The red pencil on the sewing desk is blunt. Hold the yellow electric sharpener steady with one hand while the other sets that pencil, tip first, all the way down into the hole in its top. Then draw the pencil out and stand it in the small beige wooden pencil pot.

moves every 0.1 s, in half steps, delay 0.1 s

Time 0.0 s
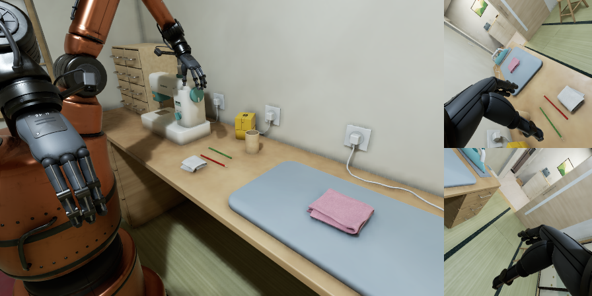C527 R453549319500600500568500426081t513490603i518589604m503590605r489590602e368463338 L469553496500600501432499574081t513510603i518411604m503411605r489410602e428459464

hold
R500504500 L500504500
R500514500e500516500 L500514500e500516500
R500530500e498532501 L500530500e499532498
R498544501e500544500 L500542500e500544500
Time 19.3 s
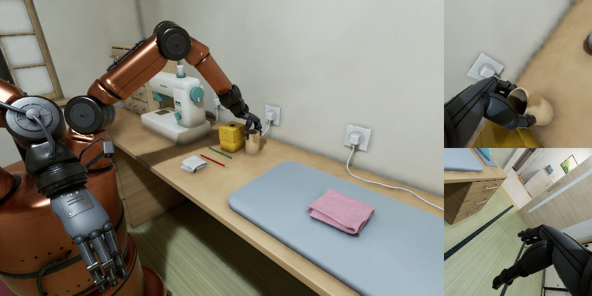C527 R453578319500600500568500426081t513490603i518589604m503590605r489590602e368492338 L529609501500600500421500439053t513490605i517422607m503426605r490427602e463510453

L525496483m500509499
L520500485t499491499i500501500r500502500
L513504490
L507506495
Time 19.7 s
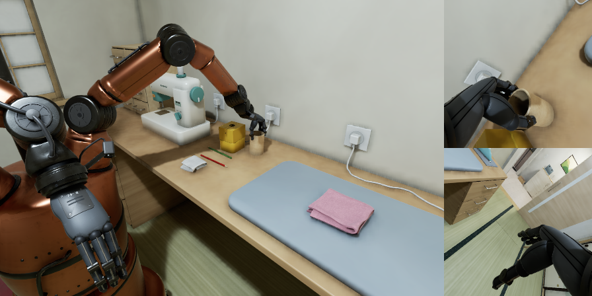C527 R453578319500600500568500426081t513490603i518589604m503590605r489590602e368492338 L533609498500600500421500439052t513490604i517424607m503428605r490429602e467513447

L502506499
L500506500
hold
hold
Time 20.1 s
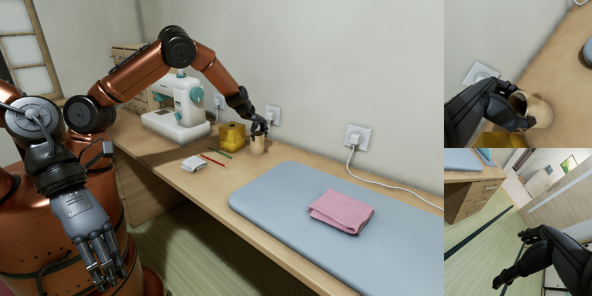C527 R453578319500600500568500426081t513490603i518589604m503590605r489590602e368492338 L534609497500600500421500439052t513491604i517424607m503428605r490429602e468514446

Lt500489500r500502500
Lt500492500m501505500r500501500
Lt500497500m500502500
Lt500501500i500499500m500499500r500498500
Lt500503500i500496500m500497500r500496500
L500502500t500505500i500494500m500495500r500494500
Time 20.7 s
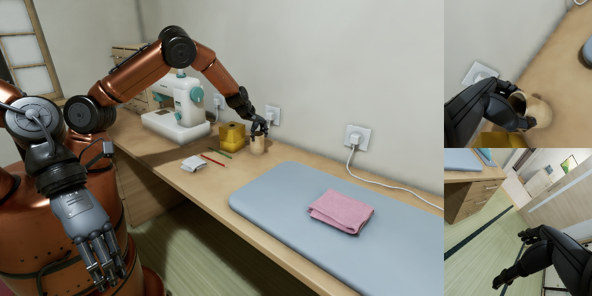C527 R453578319500600500568500426081t513490603i518589604m503590605r489590602e368492338 L534610497500600500421500439055t513493604i517423607m503427605r490429602e468514446

Lt500521497i500482493m500481499r500484500
Lt500525494i500472484m500472492r500476495
Lt499523492i500477486m501478492r500475492
Lt499514493i500489493m501487493
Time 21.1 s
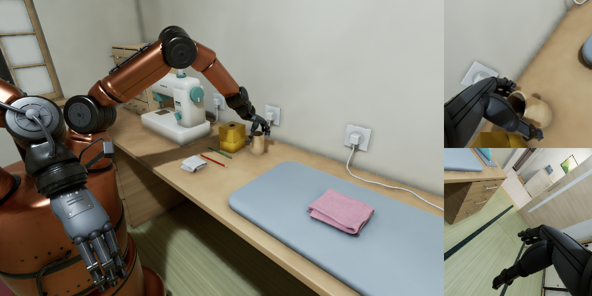C527 R453578319500600500568500426081t513490603i518589604m503590605r489590602e368492338 L534610497500600500421500439081t513514601i517400597m503405602r490408600e468515446

Li500501501
L500494500t501503498m500498499
L500466500
L498436501
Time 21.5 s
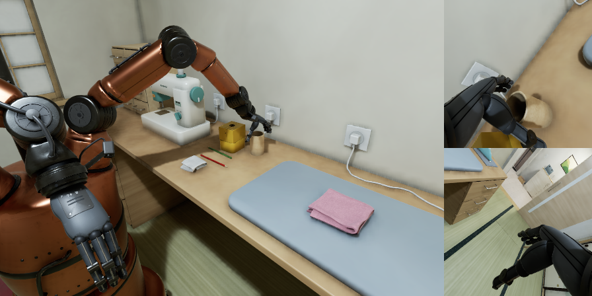C527 R453578319500600500568500426081t513490603i518589604m503590605r489590602e368492338 L534609497500600500421500439081t512524596i517397595m503397597r490397595e468514446

L489428505500498500500e484470468
L477440512500496500500e480470478
L455462526500490500500
L432482540500486500500
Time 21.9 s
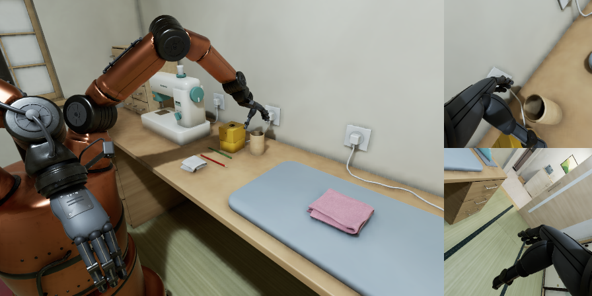C527 R453578319500600500568500426081t513490603i518589604m503590605r489590602e368492338 L531595499500600500422500437081t513524596i517398596m503397597r490397594e464508441

L420490547500482500500
L418496548498482501500
L421500545500484500500
L431504538501486502500
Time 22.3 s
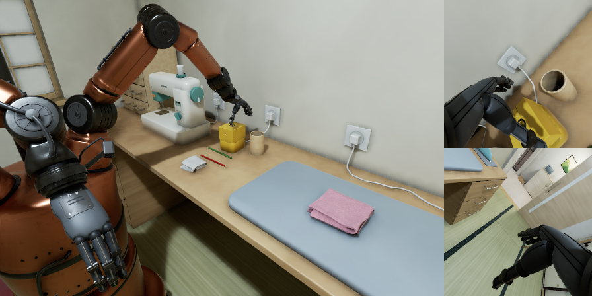C527 R453578319500600500568500426081t513490603i518589604m503590605r489590602e368492338 L514594509500600500431500428081t513524596i517398596m503397597r490397594e457500446

L459502522
hold
hold
L500500500500498500500
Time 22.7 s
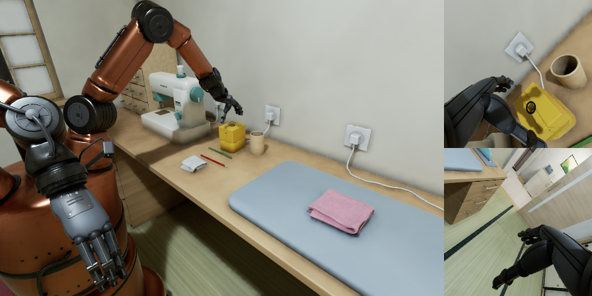C527 R453578319500600500568500426081t513490603i518589604m503590605r489590602e368492338 L507594513500600500434500425081t513524596i517398596m503397597r490397594e452497451

hold
L500500500
L500504500
L503520497500502500500
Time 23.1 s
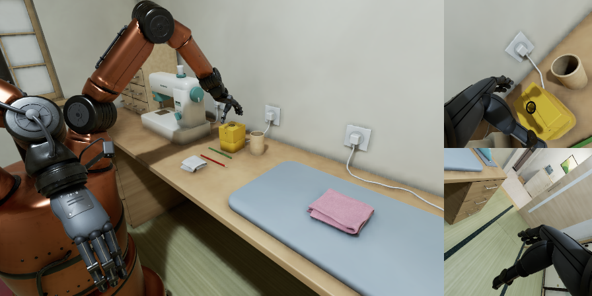C527 R453578319500600500568500426081t513490603i518589604m503590605r489590602e368492338 L507594513500600500435500424081t513524596i517398596m503397597r490397594e452498450

L505538491
L504542494
L503536497
L502532499
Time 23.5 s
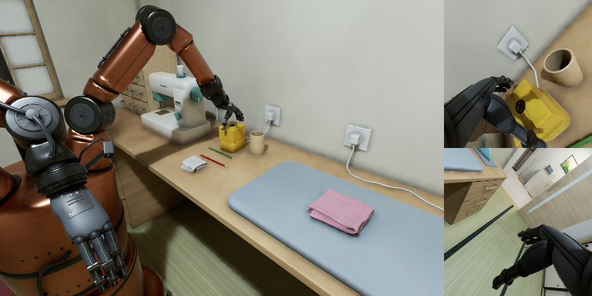C527 R453578319500600500568500426081t513490603i518589604m503590605r489590602e368492338 L508602512500600500435500424081t513524596i517398596m503397597r490397594e453500456

L500528500
L500516500
L499506498
hold
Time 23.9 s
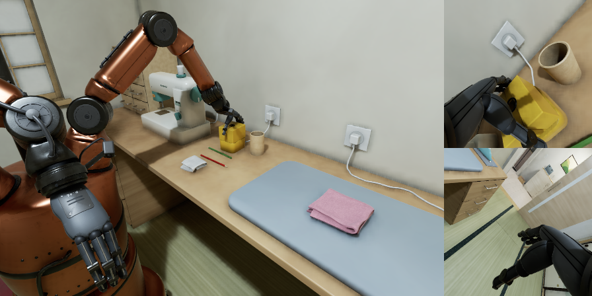C527 R453578319500600500568500426081t513490603i518589604m503590605r489590602e368492338 L508607511500600500434500424081t513524596i517398596m503397597r490397594e452502462

hold
Lt500497501i500504503m500505503r500506504
L500498500t500495503
Li500504503m500505503r500506504
Lt500497502i500505503m500504503r500506503
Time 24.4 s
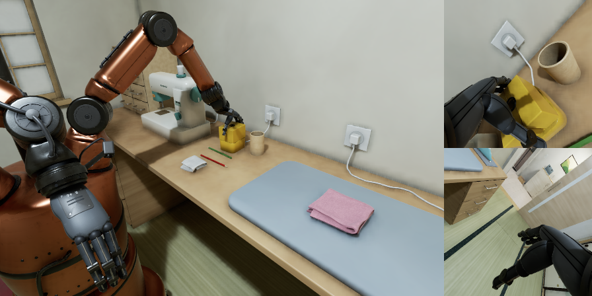C527 R453578319500600500568500426081t513490603i518589604m503590605r489590602e368492338 L508607511500600500435500424081t513522597i517400598m503401599r490401597e452502462

Li501505503m500504503r500506503
Lt500498501i501500500m500504503r500506503
Lt500497501i500499499m500505503r500502501
Lt500497502m500505503r500499499
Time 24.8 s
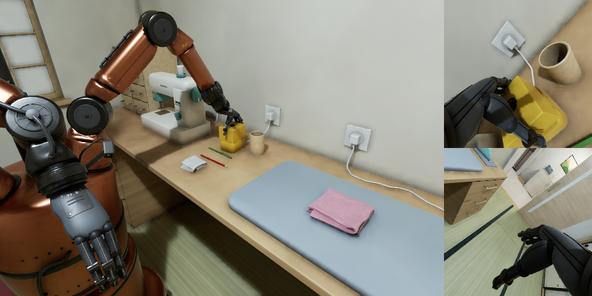C527 R453578319500600500568500426081t513490603i518589604m503590605r489590602e368492338 L508606512500600500435500424081t513518599i518403600m503405603r490407601e452502462

Lt500497502m500506502r500499499
Lt500497502m500501500
Lt500496502m500502500r500499500
Lt500492503i500503502m500505501r500501500
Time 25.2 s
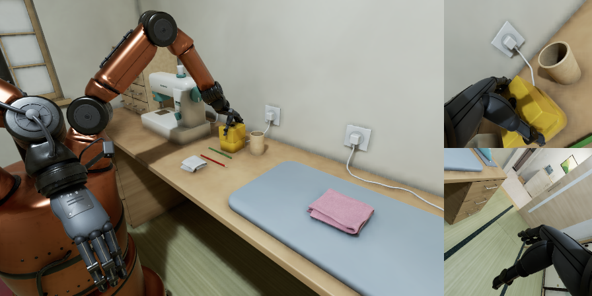C527 R453578319500600500568500426081t513490603i518589604m503590605r489590602e368492338 L508607511500600500434500425081t512515601i518402599m503408604r490406600e452502462

Lt501484503i500508503m500508501r500502501
Lt501478504i500511504m500510502r500504501
Lm500511501
L500498500t500484503m500512502r500505502
L500494500i500508503r500503501
L504494494500496500500t500486503
L508494488500490500500r500504501
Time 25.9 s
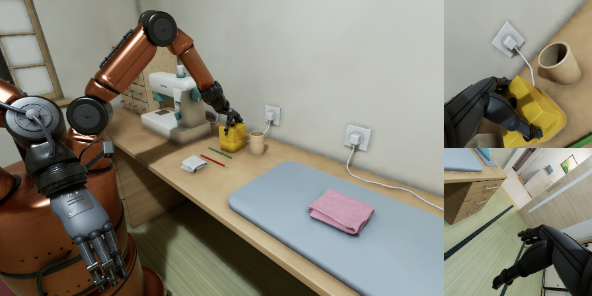C527 R453578319500600500568500426081t513490603i518589604m503590605r489590602e368492338 L508606511500600500434500425081t513508603i517406600m503409605r489408600e452502461

L512496482500484500500
L515496478500482500500t498485502r501503501
L516496476500482500500
L516496476500482500500
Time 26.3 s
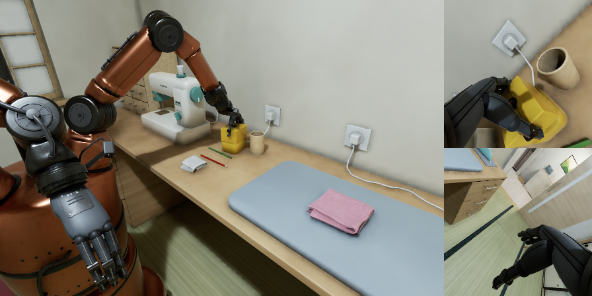C527 R453578319500600500568500426081t513490603i518589604m503590605r489590602e368492338 L510606508500600500443500418081t514509603i517406600m503409605r489408600e460505448

L513496479500484500500t497486502m501512501
L506498484500488500500
L501500493
L499502498
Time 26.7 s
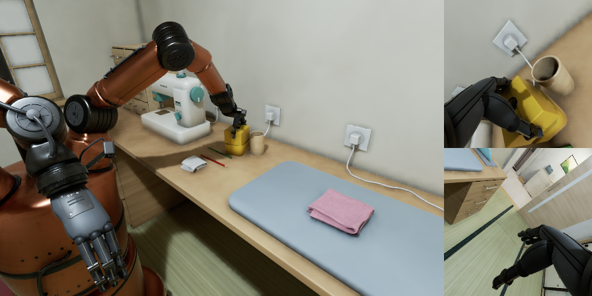C527 R453578319500600500568500426081t513490603i518589604m503590605r489590602e368492338 L513606504500600500452500412081t514508603i517406600m503409605r490408600e468513430

Lt496487502
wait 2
Lt498492501i500505502m500508501r500503501
Lt500498500i500501500m500501500r500501500
Lt500502500i500498499m500498499r500498499
Lt500504500i500497498m500497498r500496498
Lt500507498i500492494m500493495r500492495
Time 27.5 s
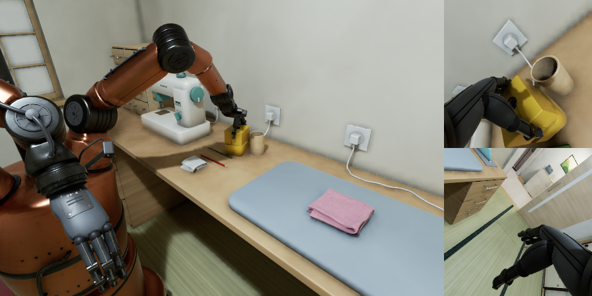C527 R453578319500600500568500426081t513490603i518589604m503590605r489590602e368492338 L513606503500600500453500412081t513510603i517403599m503407604r490406599e468514429

Lt499511493i500488491m500492494r500490493
Lt499509493i500491494m500496497r500495496
Lt499505496i500499500m500500499r500501501
L500490500t501499500i500506505m500502501r500504504
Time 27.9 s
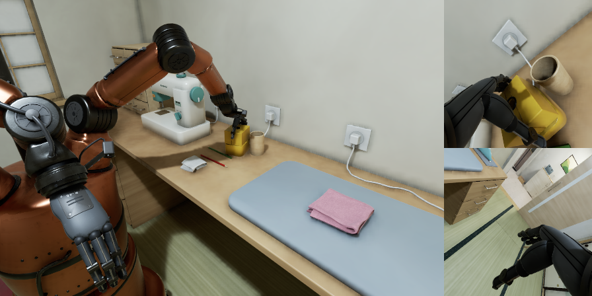C527 R453578319500600500568500426081t513490603i518589604m503590605r489590602e368492338 L513607503500600500453500412081t513521597i517392591m503399599r489397593e468514430

L500468500t501497502i500509507
L500450500i500508506
L500442500r500501500
L498450501e493494473
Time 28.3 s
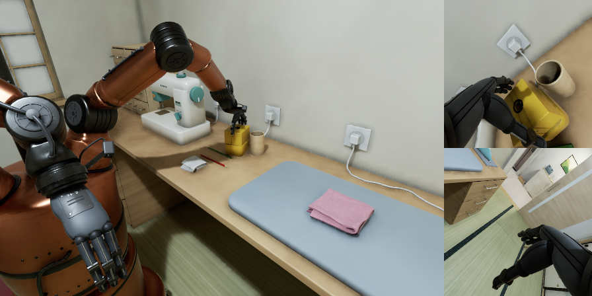C527 R453578319500600500568500426081t513490603i518589604m503590605r489590602e368492338 L513601503500600500453500412081t513521597i517400598m503401600r490400597e467513427

L498472501e497500482
Le499500494
hold
hold
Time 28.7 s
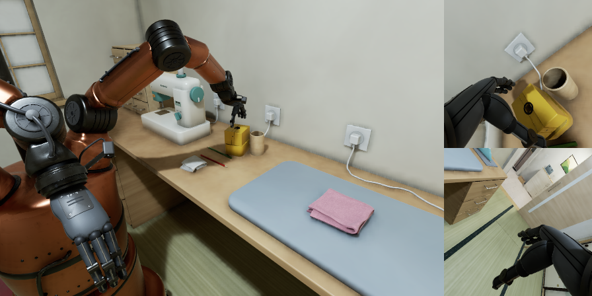C527 R453578319500600500568500426081t513490603i518589604m503590605r489590602e368492338 L513594503500600500453500412081t513520598i517402599m503401600r490401597e466512423

L500500500
Lt502499501i499502501m500511502r500504502
Lt501496503i497505503m500539496r500528503
Lt500493504i496507504m501555478r501557486
Lt501492504i497507503m502547466r502557464
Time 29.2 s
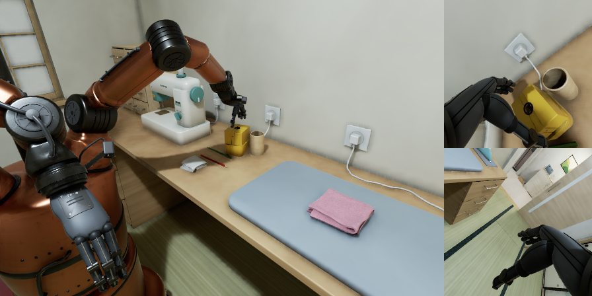C527 R453578319500600500568500426081t513490603i518589604m503590605r489590602e368492338 L513594503500600500453500412081t515519599i516404600m503416602r490409599e466512423

Lt498494503i498505502m501524470r501535458
Lr501511475
hold
Lm501501495r501500495
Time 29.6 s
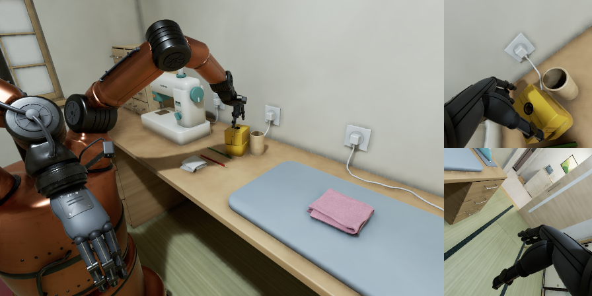C527 R453578319500600500568500426081t513490603i518589604m503590605r489590602e368492338 L513594503500600500453500412062t513511603i513411604m505463567r491466560e466512423

L490498498t500493501i500508500
L467498494500504500500t500489498i500516492
L441500490500508500500t500489495i500516489r500500499
L423506487500510500500t500488488i500512488
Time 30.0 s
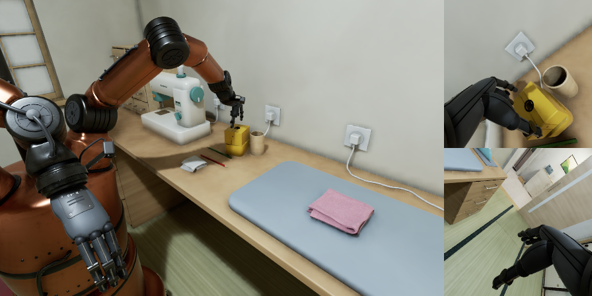C527 R453578319500600500568500426081t513490603i518589604m503590605r489590602e368492338 L511594503500600500452500412050t512504604i513421603m506464562r492466556e464509424

L413514485500512500500t501490489i501510494
L410520484499514503500t501488492i501510498e389426637
L416520488501514502500t501489496i501511499e414460598
L429530487500514500500t501491498i501505499e454488561
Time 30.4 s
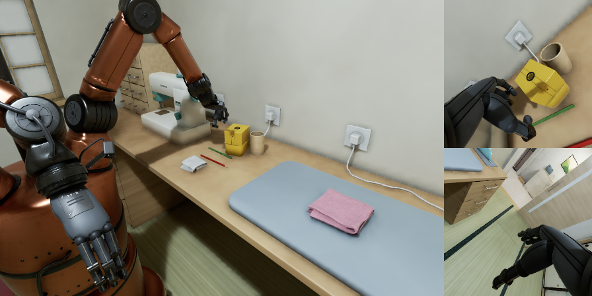C527 R453578319500600500568500426081t513490603i518589604m503590605r489590602e368492338 L493597500499600500444499417027t513490592i513436592m506464562r492466555e444490447

L437538490500514500500t500496499i500504500
L442554492500518500500t500495500i500500501
L451570493500518500500t499503500i500503500r500500499
L465570493497514499500t500502500i500501500r499500500
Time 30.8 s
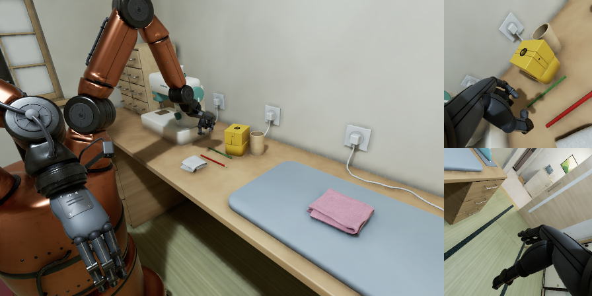C527 R453578319500600500568500426081t513490603i518589604m503590605r489590602e368492338 L479605497499600501435500424015t514481591i514442592m506464562r492466555e439490457

L479558496497508499500t500500499r500500501
L488536498500504500500t500497499i500503499r500500499
Lt501495500i500500499r501500500
Lt500499500i500501499
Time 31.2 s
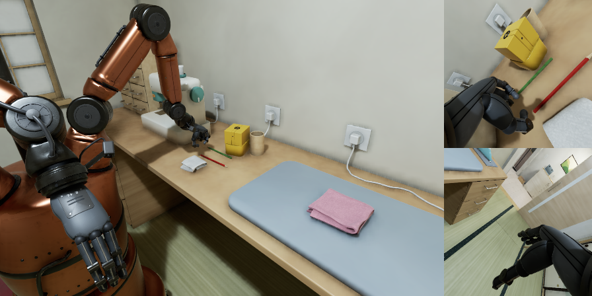C527 R453578319500600500568500426081t513490603i518589604m503590605r489590602e368492338 L473618496500600500430500429014t514481590i514444592m506464562r492466556e448498462

Lt501499501i500499501r500500501
Lt500499500i500501500
Rt509506502i500504498m500502500 Lt500497499i500503499m500500499r499500499
Rt536527499i501513494m500509498r500505498 Lt500494498i501506498m500500497r500500497
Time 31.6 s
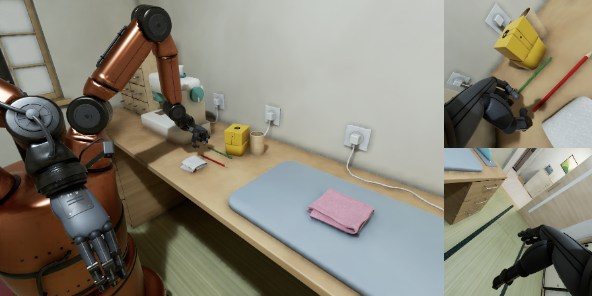C527 R453578319500600500568500426081t513490603i518589604m503590605r489590602e368492338 L473618496500600500430500429011t514478590i515445591m506464562r492466556e448498462

Rt550553486i503524485m500518495r499512496 Lt501494498i501505498
Rt539572469i504526481m500529488r497523488 Lm500500497r500500498
Rt502574460i504520483m500527486r496525484 Lt500497500m500500497r500500498
Rt486549472i502511489m500516490r497517486 Lt500498500r500500498
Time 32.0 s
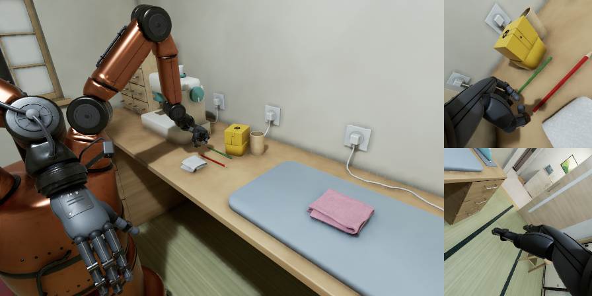C527 R453578319500600500568500426051t568549584i521612591m503615598r488608595e368492338 L473618496500600500430500429003t515472588i516450589m506464559r492466553e448498462

Rm501508492 Lm500500497r500500498
Rt490507497i500502497m501505495r499504495 Lr500500498
Rt493504498r500503496 Lm500500497r500500498
Rt496502499m500502498 Lt500507502i499493503m500501506r500500505
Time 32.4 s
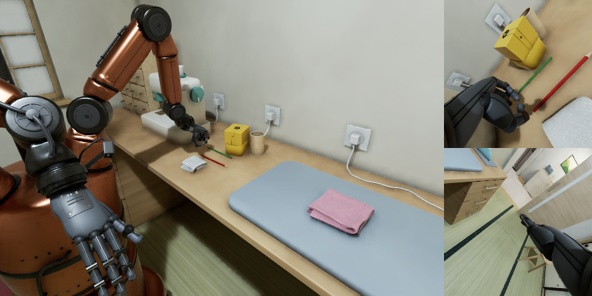C527 R453578319500600500568500426025t550585564i522618585m504628587r485619585e368492338 L473618496500600500430500429001t515471588i516450589m506464555r492466550e448498462

Rm500501498 Lm499500508r500501505
Rt499501500 Lm499499506r500500505
Rm500501498 L500500500m500499503
L513516484
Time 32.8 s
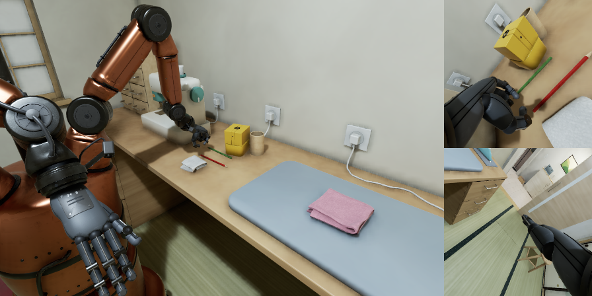C527 R453578319500600500568500426023t547587563i522618585m504628588r486619585e368492338 L473618496500600500430500429011t515477590i515444592m505464562r492467555e448498462

L526538465
R500500500t501500500 L526546465
L517542480500502500500
L509536490
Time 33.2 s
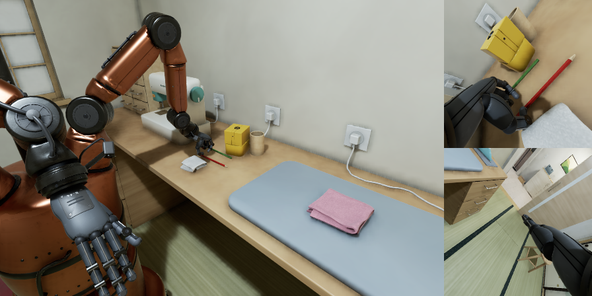C527 R453578319500600500568500426023t547587563i522618585m504627588r486619585e368492338 L478625491500600500430500429011t515477590i515443592m505464563r492466555e455504460

L503530497
Rt499501500 L500518500
hold
Lt499500500
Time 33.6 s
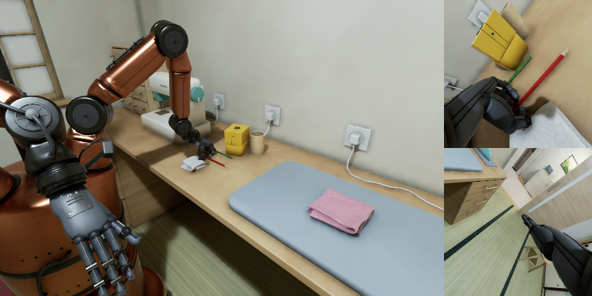C527 R453578319500600500568500426023t547587563i522618585m504627588r486619585e368492338 L479630490500600500429500429011t515478591i515444591m505464563r492466555e460509461

hold
Lt500496500i500503500
Lt500495500i500505500
hold
Li500504501
Li500504501
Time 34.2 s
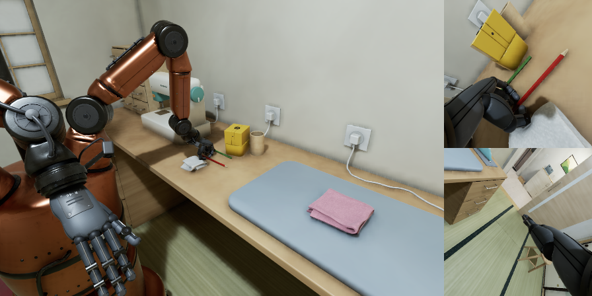C527 R453578319500600500568500426022t547587562i522618585m504627588r486619585e368492338 L479630490500600500429500429006t515474591i515448591m506464563r492466555e460509461

Lt500498500i500504501
Lt500503500i501504501
Li501504500
Li501504500
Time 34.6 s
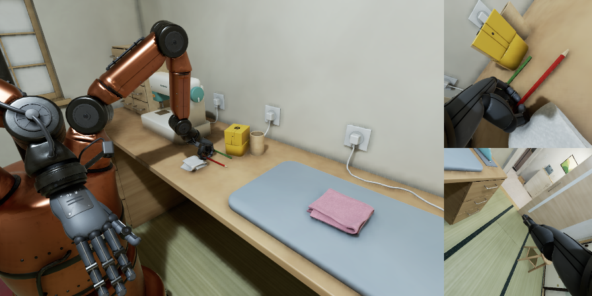C527 R453578319500600500568500426022t547587562i522618585m504627588r486619585e368492338 L479630490500600500429500429002t515472591i515452591m506464563r492466555e460509461

Li500504500
Li500504500
Li500504500
Li500501500
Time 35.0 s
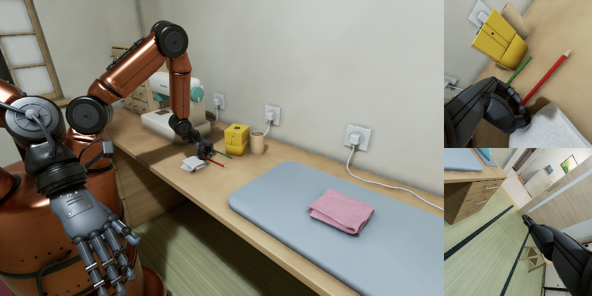C527 R453578319500600500568500426022t547587562i522618585m504627588r486619585e368492338 L479630490500600500429500429002t515475590i516457591m506464563r492466555e460510461

Lt500497499i500501499m500500499
Lt500495499i500503499m500500497r500500498
L499496498
L499486498t501496499m500500497r500500497
